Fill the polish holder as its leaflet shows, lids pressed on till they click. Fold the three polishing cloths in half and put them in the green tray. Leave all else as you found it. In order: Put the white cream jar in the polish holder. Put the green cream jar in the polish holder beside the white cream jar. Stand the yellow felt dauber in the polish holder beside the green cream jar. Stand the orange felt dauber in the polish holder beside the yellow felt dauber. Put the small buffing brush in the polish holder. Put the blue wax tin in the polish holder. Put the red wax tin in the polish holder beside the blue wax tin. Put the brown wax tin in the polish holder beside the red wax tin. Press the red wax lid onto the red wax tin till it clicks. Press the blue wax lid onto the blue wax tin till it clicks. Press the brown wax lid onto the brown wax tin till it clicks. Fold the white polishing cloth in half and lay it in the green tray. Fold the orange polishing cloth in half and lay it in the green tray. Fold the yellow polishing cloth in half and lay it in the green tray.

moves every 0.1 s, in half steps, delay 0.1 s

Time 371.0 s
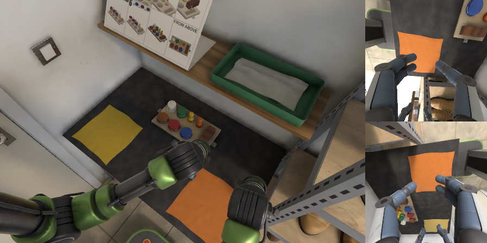C558 R548683288502600503439503421037t500472645i512527647m488527647e509645194 L513683316502600503556497583037t500528645i512473647m488473647e424645267

R493626476497496502500 L493626476497504502500
R493626476 L493626476
R491626477498496501500 L493624476497504500500
R492620479498498501500 L492620479497502500500
R492614481 L494614480497502500500
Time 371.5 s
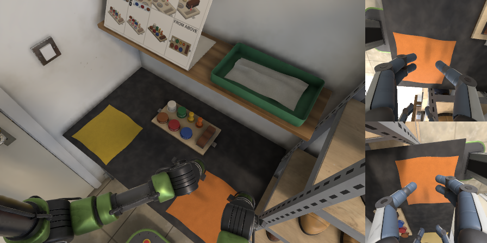C558 R547709284500600500441501420037t500472645i512527647m488527647e507644189 L511709311500600501558499581037t500528645i512473647m488473647e421645266

R495600486500498500500 L495600486
R496586491500498500500 L496586491
R497576495 L497576495500502500500
R498570497 L498570497
R498560497 L498560497
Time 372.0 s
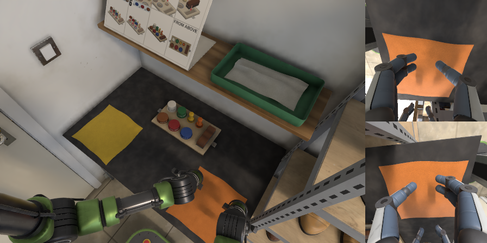C558 R546729282500600500441500419037t500472645i512527647m488527647e507644191 L511728309500600500559500581037t500528645i512473647m488473647e423645267

R499546498 L499546498
R499528498 L499528498
hold
hold
hold
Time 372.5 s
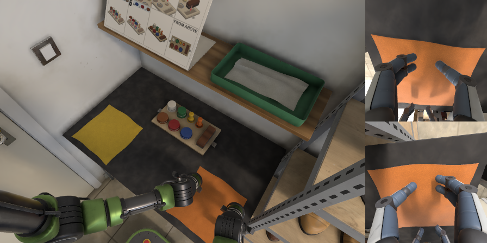C558 R546736282500600500441500419037t500472645i512527647m488527647e509645194 L511736309500600500559500581037t500528645i512473647m488473647e426645268

hold
hold
L500500500
R500500503 L501502502
hold
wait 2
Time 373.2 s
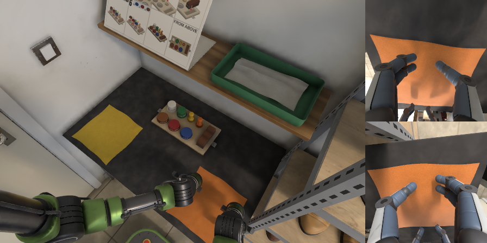C558 R546737282500600500441500419037t500472645i512527647m488527647e509645194 L511737309500600500559500581037t500528645i512473647m488473647e427645268

hold
R499506498 L499506498
R499514498 L500514500
R500520500 L500518500
R500520500 L498520501
R500518500 L497518500
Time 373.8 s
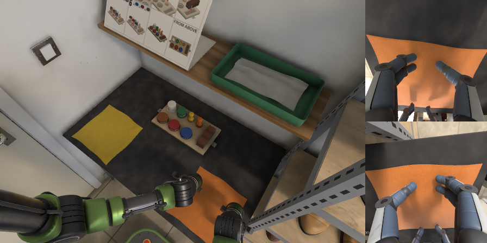C558 R547739282500600500441500419037t500472645i512527647m488527647e509645195 L511739310500600500559500581037t500528645i512473647m488473647e428645269

R499516498 L497516500
R499512498 L499512498
R499508498 L499508498
hold
hold
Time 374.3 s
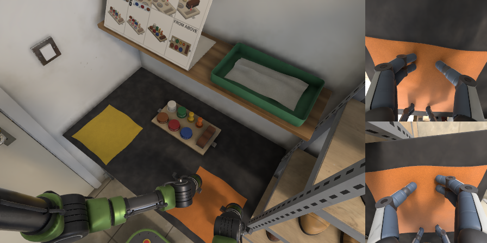C558 R547742282500600500441500419037t500472645i512527646m488527647e510645197 L511742310500600500559500581037t500528645i512473647m488473647e430645269

hold
R498502497t500504500i500495500m500495500 L498502497t500495500i500505500m500505500
R497502495 L497502495
R494502492t500504500m500495500 L494502492
R494502492t500504500i500495500m500495500 L494504492t500495500i500505500m500506500
R494502492t500504500i500495500m500495500 L493504493t500495500i500505500m500506500
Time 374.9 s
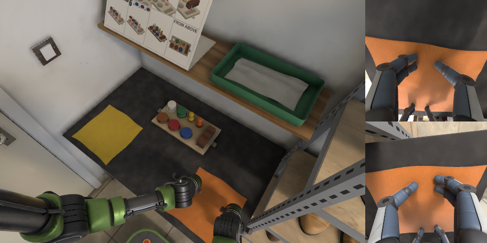C558 R546742282500600500441500419031t500476645i512524646m488524647e510645196 L511741309500600500559500581032t500525646i512476647m488476647e429645269

R494502492t500504500m500495500 L492504491t500494500i500505500m500506500
R494502492t500504500i500495500m500495500 L490504490t500499500i500505500m500506500
R494502492t500504500i500496500m500495500 L490504490i500505500m500507500
R494502492t500504500i500496500m500495500 L490504490i500505500m500507499
R494502492t500505500i500496500m500495500 L490504490t500499499i500505500m500507499
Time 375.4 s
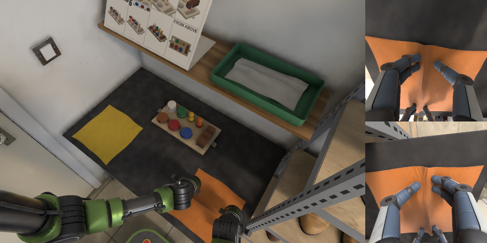C558 R545742280500600500441500419020t500481645i512518646m488518647e509645195 L510741308500600500559500580025t500525646i512482647m488482647e428645268

R494502492t500505500i500496500m500495500 L492504491i500505500m500507499
R494502492t500505500i500496500m500495500 L492504491i500506500m500505500
R494504492t500506500i500496500m500494500 L492504491t500499500i500505500m500505500
R494504492t500506500i500496501m500494500 Lt500499500i500505500m500505500
Rt500501499i500495500m500494499 Li500505500m500505500
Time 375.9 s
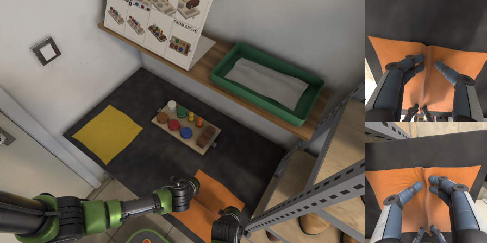C558 R545741279500600500441500419011t500485646i512513646m488512647e509644194 L509741307500600500559500581018t500526646i512489647m488490647e427645268

Ri500495500m500494499 Li500506500m500505500
Ri500494499m500494499 Li500503500m500505500
Ri500495500m500495500 Li500501500m500506500
Ri500495500m500495500 Lt500493498i500506498m500504498
Ri500499500m500499500 Lt500487496i500510496m500508496
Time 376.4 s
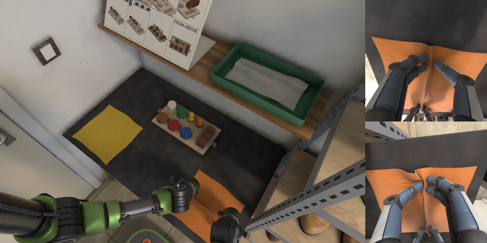C558 R544742278500600500441500419004t500485645i512508647m488505647e508644193 L508741306500600500559500581014t500526646i512493647m488497647e426645268

Rt500507498i500495498m500495498 Lt500482494i500514494m500512494
Rt500513495i500491496m500491495 Lm500510495
Rt500516493i500488494m500487494 Li500509496m500509496
Ri500490495 Lt500490496
hold
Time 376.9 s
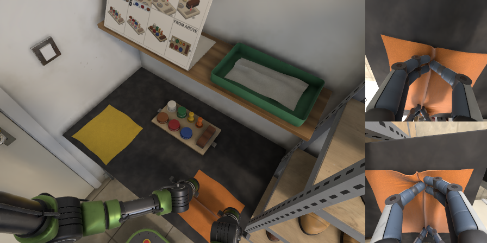C558 R544742278500600500441500419000t500490644i512503645m488503646e508644193 L508742306500600500559500581000t500516643i512500645m488501645e426645268

Li500509496
hold
R500498500 L499498498
R500496500 L499494498
R500492500 L499490498
R499488498 L499486498
R499482498 L499482498t500489496
R499478498 L499478498
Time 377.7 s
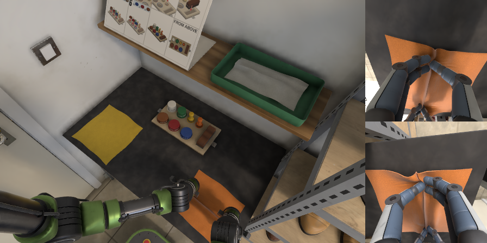C558 R544741279500600500441500419000t500490644i512503645m488502646e508644193 L508741306500600500559500581000t500516643i512500645m488502645e426645268

R500474500 L500474500
R500470500 L501470502
R501466502 L501468502
R500464500 L500466503i500508496m500509495
R500472500 L498474501
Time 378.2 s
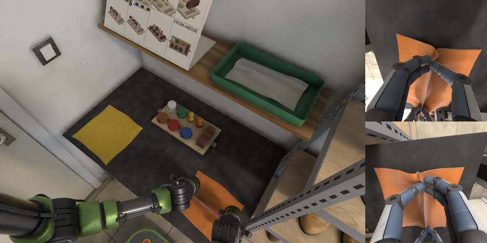C558 R544736279500600500441500419000t500490644i512503645m488502646e508644191 L509736306500600500559500581000t500515643i512501644m488502645e424645267

hold
L499492498
hold
hold
hold
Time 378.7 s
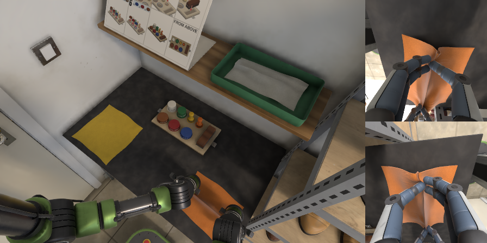C558 R544732279500600500441500419000t500490644i512503645m488502646e507644189 L509732306500600500559500581000t500515643i512501644m488502645e422645266

R499488498 L500488500
R499474498 L498474501
R499456498 L498456501
R500440500 L498442501
R500432500 L500432500
R500428500 L500428500
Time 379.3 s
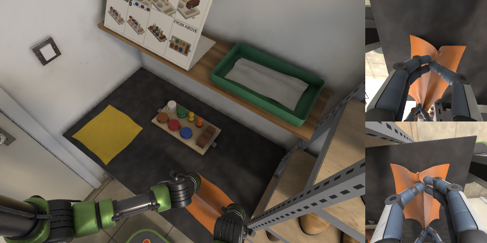C558 R544726279500600500441500419000t500490644i512503645m488502646e506644188 L509726307500600500559500581000t500515643i512501644m488502645e421645266

R501426502 L498426501500498500500
R501424504 L500424503
R500418507500502500500 L500418507
R501408512 L501410512502498499500
R501398516502502499500 L501398516
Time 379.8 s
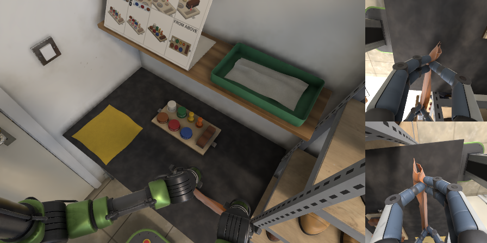C558 R545711280500600500441500419000t500490644i512503645m488502646e506643185 L509711307500600500559500581000t500515643i512501644m488502645e418645265

R503388522502502499500 L502390520502498499500
R504384527502502499500 L503384525502498499500
R503382529502504499500 L501382529
R503382532 L502380530502496499500
R503382532502504499500 L502380530
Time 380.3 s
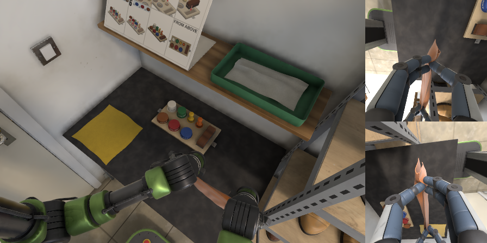C558 R546689285501600502440502420000t500490644i512503645m488502646e507644189 L510689312501600501557498582000t500515643i512501644m488502645e420645265

R505382531 L501382529503496500500
R503380529503504498500 L502382528503496500500
R503380529 L502382528503496498500
R503382529502504499500 L502382530
R505382531502504499500 L503382532503496498500
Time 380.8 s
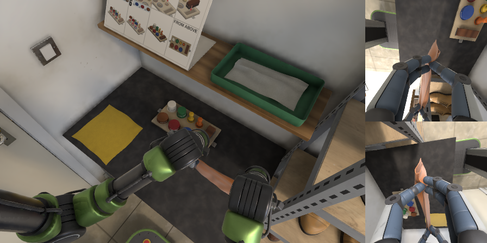C558 R547665292502600503438504422000t500490644i512503645m488502646e511645201 L511665318502600503555497583000t500515643i512501644m488502645e428645269

R507382534503504498500 L504382534
R509384538 L509384538503496498500
R514386541505504497500 L511386541505496497500
R519390545 L516388545
R523392550505504497500 L521390548505496497500
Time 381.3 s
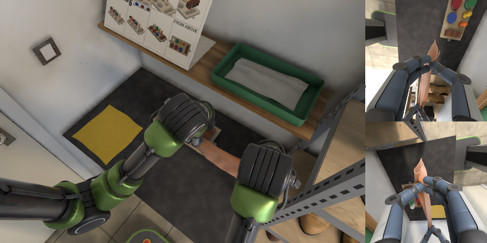C558 R549641299503600505436506424000t500490644i512503645m488502646e517643220 L513641326504600505553494585000t500515643i512501644m488502645e443642277

R525394553505504497500 L525394553505496497500
R528394554507504495500 L526396555507496495500
R528394554507502495500 L527396557507496495500
R529396555507502495500 L529396555507496495500
R529396555507504495500 L529396555
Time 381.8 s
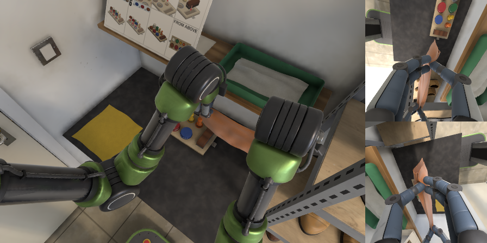C558 R554620311506599509434511425000t500490644i512503645m488502646e524634242 L518619337507599508551489586000t500515643i512501644m488502645e460634289

R530398557 L528398558505498497500
R536404563 L535404564503498498500
R544416570500502500500 L541416574502498499500
R553436580 L552436581498498501500
R561456587498502501500 L559456588
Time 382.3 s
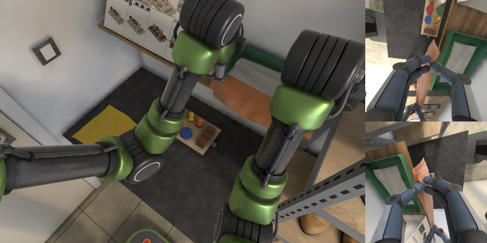C558 R561600324508599511433513427000t500490644i512503645m488502646e531620262 L525600350508599511549486586000t500515643i512501644m488502645e475620303

R565474594497502502500 L563474595495498503500
R567488592493502505500 L565488594493498505500
R559494581493500505500 L557496582493498505500
R546498563495500503500 L545498564495500503500
R529500538 L526500538
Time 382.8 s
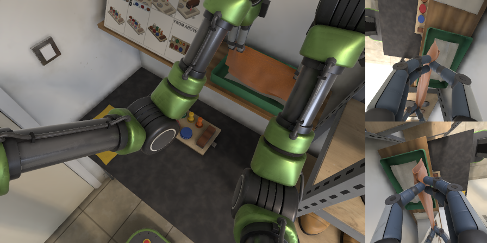C558 R574594342505600507432509427000t500490644i512503645m488502646e539605273 L538594369505600507548492587000t500515643i512501644m488502645e483605314

L511500516
hold
R499500496500500500500
hold
hold
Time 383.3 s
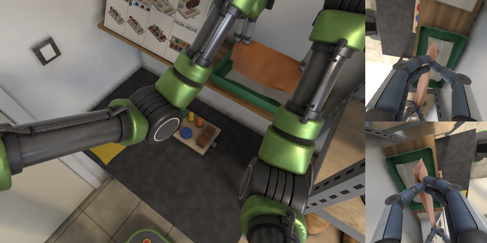C558 R578594347504600506432507427000t500490644i512503645m488502646e541601275 L542594374504600506549493587000t500515643i512501644m488502645e484601317

hold
hold
hold
hold
hold
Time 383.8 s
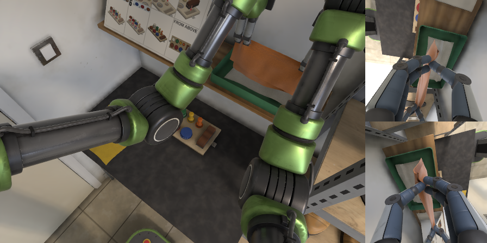C558 R578594348504600505432507427000t500490644i512503645m488502646e541601275 L542594374504600506549493587000t500515643i512501644m488502645e484601317

hold
R498510497 L496510498
R496524498 L495522496
R496544498 L492542496498500501500
R493556497498500501500 L491556494
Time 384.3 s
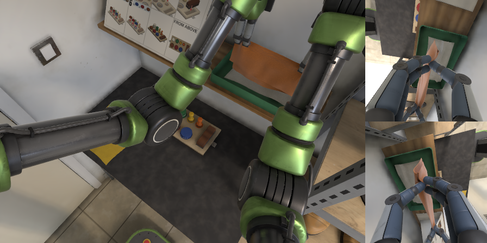C558 R578596347504600505432507427000t500490644i512503645m488502646e540602274 L542596374504600506549493587000t500515643i512501644m488502645e483602316

R494566499 L489566495498500501500
R496568501 L491568497498500501500
R502558506498500501500 L497556502
R507542510 L504542509498500501500
R513528515498500501500 L511528516
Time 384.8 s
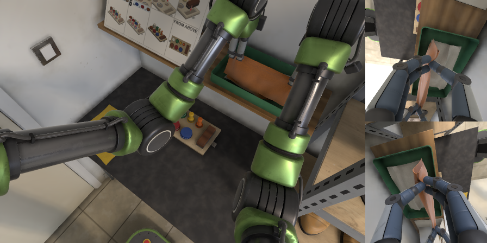C558 R577608348503600504432506427000t500490644i512503645m488502646e538608270 L540608374503600504549495587000t500515643i512501644m488502645e479609313

R515522519 L514522520498498501500
R518516522 L515518521
R516516523 L516516523
R516514523498500501500 L516516523500500500500
R515514521 L516516523
